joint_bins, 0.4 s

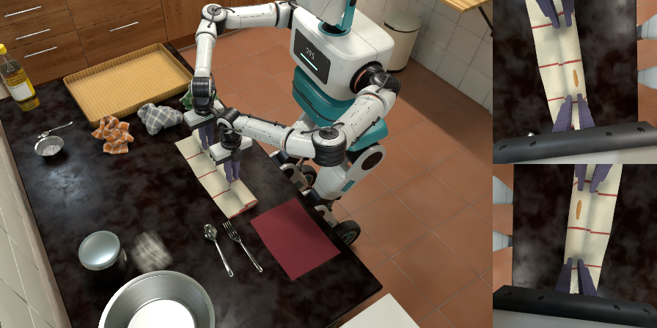R joints 96 15 -104 79 -81 78 -33, 507 -48 811, 0 1 -100, 100 9 0, 14. L joints 96 28 -103 90 95 -80 -24, 492 125 811, 0 0 -100, -100 -9 0, 14. Torso joints 274. Base. Camera 835 911 1897, -29 -57 -77, -89 45 0

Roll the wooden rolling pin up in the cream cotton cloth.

127 125 128 120 129 129 123 27 127 126 129 122 128 128 124 27 128 128 128 128
